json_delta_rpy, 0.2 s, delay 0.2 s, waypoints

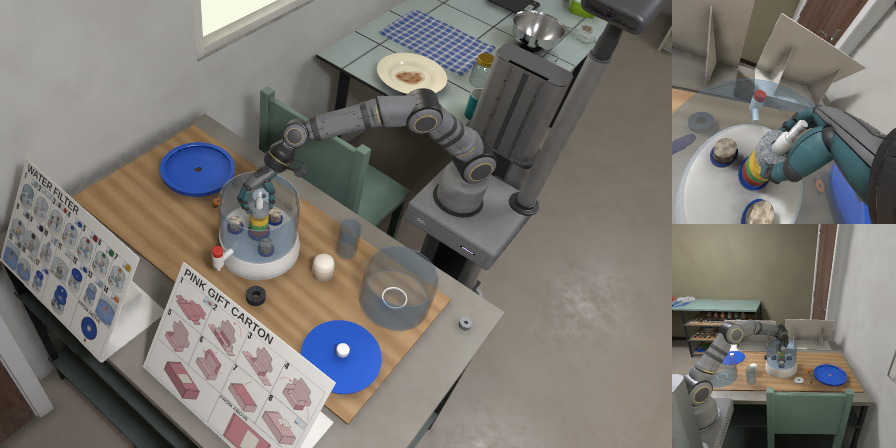R 544 -346 171, 15 22 -96, 82 -57 -1, 44, tips 13 9 105, 20 66 105, 6 65 105. Base. Camera 1317 350 1317, -57 -34 -75, -61 78 11

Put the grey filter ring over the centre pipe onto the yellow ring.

{"arm": {"position": {"x": -0.2, "y": -0.1, "z": -11.6}, "rotation": {"roll": 0.3, "pitch": -0.1, "yaw": 0.3}, "grip": 0.37, "thumb": {"thumb_x": 0.1, "thumb_y": 11.3, "thumb_z": -0.9}, "index": {"index_x": -0.6, "index_y": -5.7, "index_z": -0.6}, "middle": {"middle_x": -0.1, "middle_y": -5.6, "middle_z": -1.9}}, "base": {"forward": 0.1, "left": 0.0, "turn_left": 0.0}}
